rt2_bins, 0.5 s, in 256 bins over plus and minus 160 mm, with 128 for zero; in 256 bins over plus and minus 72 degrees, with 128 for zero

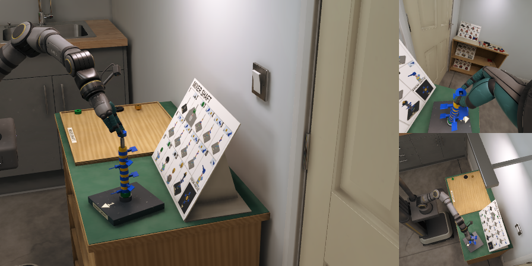R 448 -466 227, 49 -11 -87, -24 -97 0, 11, tips 13 22 105, 13 53 106, 5 37 57. Base. Camera 212 -1771 760, 30 87 -38, 94 -33 0

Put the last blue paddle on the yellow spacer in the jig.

0 128 128 106 128 128 128 255 128 128 128 128 128 128 128 128 128 128 128 128
